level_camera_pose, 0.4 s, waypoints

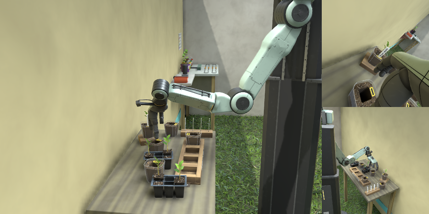R -46 507 1380, 0 100 1, -14 -1 99, 101, tips 20 -4 148, 31 116 150, 8 116 150, -14 49 79. Base. Camera 633, -1 27 96, 100 3 0
R488627595500600501486499599101t500500500i500500500m500500500r500500500 B500500500

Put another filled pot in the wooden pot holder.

R489627595500600501486499599100t500502500m500499500r500500499
